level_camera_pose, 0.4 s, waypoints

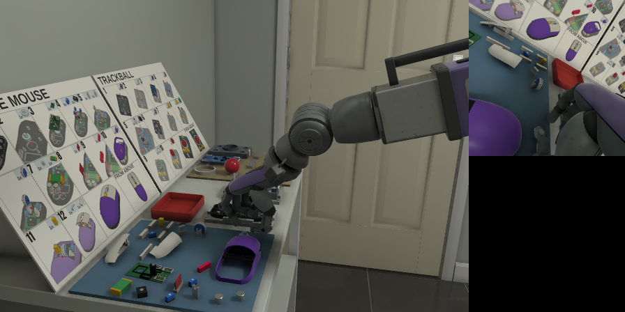R 23 353 709, 0 100 0, -81 0 59, 9, tips 18 28 104, 18 68 105, 6 36 86, -8 31 78, -19 33 70. Base. Camera 371, 0 29 96, 100 -1 0
R506588427500600500419500559009t500500500i500500500m500500500r500500500l500500500 B500500500

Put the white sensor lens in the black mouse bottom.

R506592427500600500419500559009m500500499r500499499l501500500
